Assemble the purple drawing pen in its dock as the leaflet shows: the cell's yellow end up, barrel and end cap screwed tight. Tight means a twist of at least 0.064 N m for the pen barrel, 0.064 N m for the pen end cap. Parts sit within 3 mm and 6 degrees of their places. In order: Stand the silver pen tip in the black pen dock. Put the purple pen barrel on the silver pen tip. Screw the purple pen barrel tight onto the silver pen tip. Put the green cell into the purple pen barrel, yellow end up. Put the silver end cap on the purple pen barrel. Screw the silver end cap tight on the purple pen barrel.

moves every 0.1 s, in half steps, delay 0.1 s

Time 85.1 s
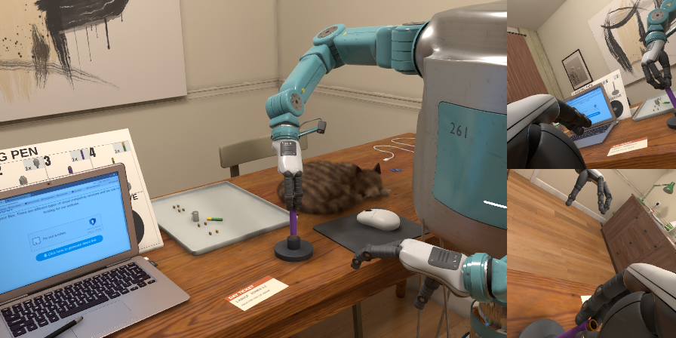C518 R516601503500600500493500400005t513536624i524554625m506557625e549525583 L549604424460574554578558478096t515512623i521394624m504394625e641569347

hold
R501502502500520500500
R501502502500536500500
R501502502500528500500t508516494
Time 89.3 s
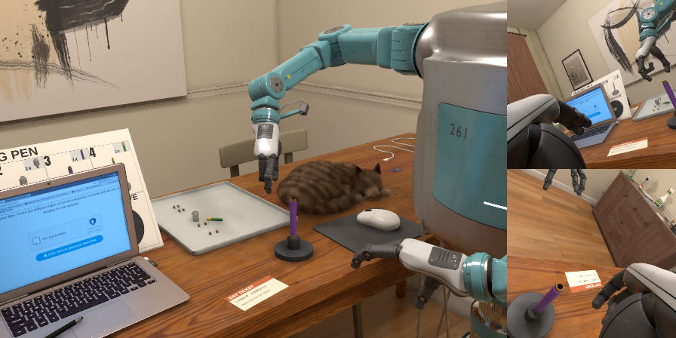C518 R502595516505600507480507402039t515508620i515582616m506543574e551524584 L549604424460574554578558478096t515512623i521394624m504394625e641569347

R417544578501498502500t501511493i501490498
R417544579499498504500t501510497i501490500
R417544579496500509500t501511499i500495500e451502471
R417544579495500514500t501509500i501495500e450504466
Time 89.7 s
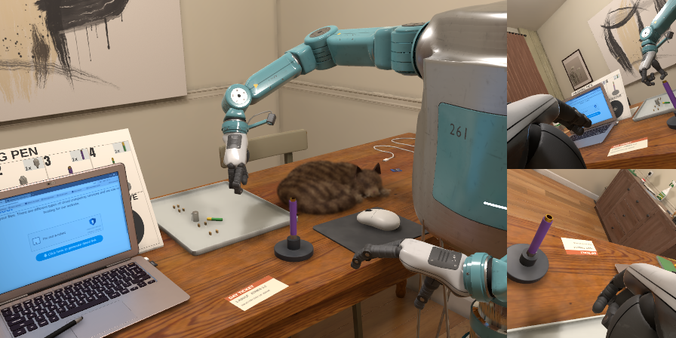C518 R484604532505600507482508402020t516521607i517569608m506543574e542525579 L549604424460574554578558478096t515512623i521394624m504394625e641569347

R422540574494500518500t501506500i501496500e449512462
R436540562496502516500t500495499i501497499
R454538545497502513500t500498499i501493498m500500498
R474538526t500500499i500499500m500501500
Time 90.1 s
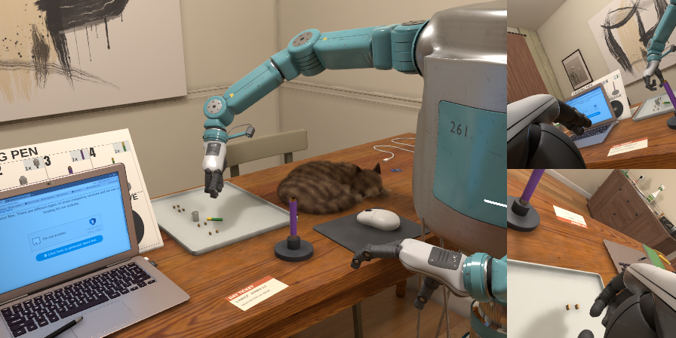C518 R468613547495600502482501402010t517529607i518564608m506543574e531528571 L548604424460574554578558478096t515512623i521394624m504394625e641569348

R489534513501500504500t500503500
R495526505t500504500m500500501
R498516501t500502500i500498499m500500499
Ri499501500m500499500
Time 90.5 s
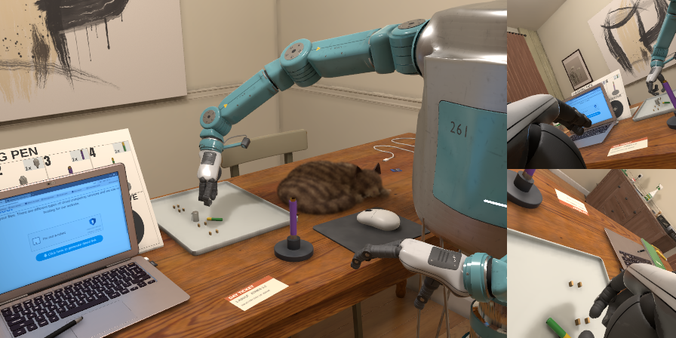C518 R464620551492600502481500402010t517529606i518563608m506544574e527533566 L548604424460574554578558478096t515512623i521394624m504394625e641569348

hold
Rm500500501
Ri500501500
R501508502
R501520502
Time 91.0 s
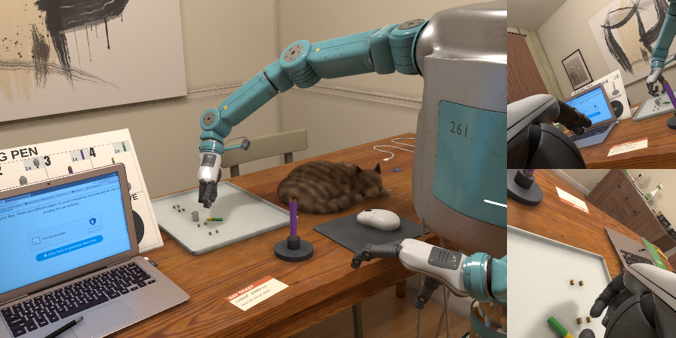C518 R464620550492600502481500402008t517530606i518564608m506543574e527533566 L548604424460574554578558478096t515512623i521394624m504394625e641569348

R500532500
R500540500
R500540500
R500532500
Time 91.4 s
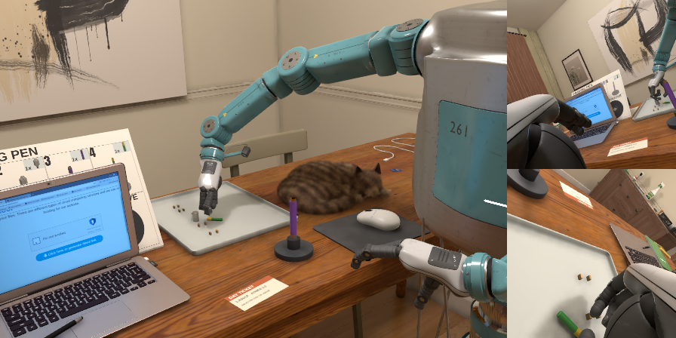C518 R464626551492600502481500402009t517530606i518564608m506544574e525538562 L548604424460574554578558478096t515512623i521394624m504394625e641569348

R500522500
R500514500
R500508500
hold
